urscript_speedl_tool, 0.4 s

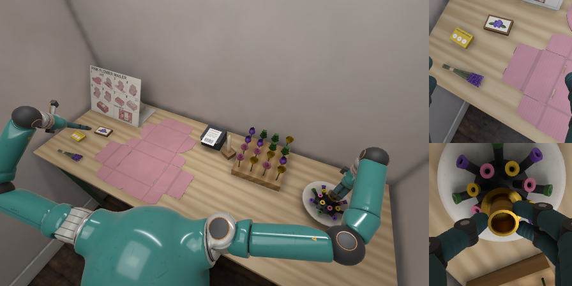R 497 750 364, -1 100 0, -77 -1 -64, 24, tips 0 -20 145, 12 20 147, -12 22 146. L -645 595 611, -17 77 62, 97 23 -2, 126, tips 0 75 145, 12 -74 147, -12 -74 147. Base. Camera 898, -1 76 64, 100 2 0

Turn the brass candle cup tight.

speedl(in_tool([0.003, 0.000, -0.001, 0.01, -0.01, 2.15]), a=5) # right
rq_move(243) # right
set_thumb([0.000, 0.032, -0.015]) # right
set_index([0.000, -0.034, -0.012]) # right
set_middle([0.000, -0.036, -0.010]) # right
speedl(in_tool([0.000, 0.000, 0.000, 0.00, 0.00, 0.00]), a=5) # left
rq_move(0) # left
set_thumb([0.000, 0.000, 0.000]) # left
set_index([0.000, 0.000, 0.000]) # left
set_middle([0.000, 0.000, 0.000]) # left
set_base([0.000, 0.000, 0.000])
